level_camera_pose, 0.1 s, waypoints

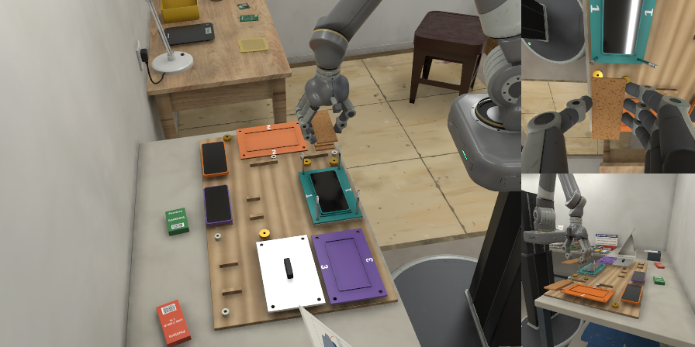R 114 840 1167, -4 100 9, -99 -3 -13, 52, tips 0 -39 176, 30 36 178, 0 36 178, -30 36 178. Base. Camera 966, -4 65 76, 100 7 0
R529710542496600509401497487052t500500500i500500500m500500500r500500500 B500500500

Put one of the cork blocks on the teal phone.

R529704523497600505401498487038t500507499i500497499m500496499r500496499
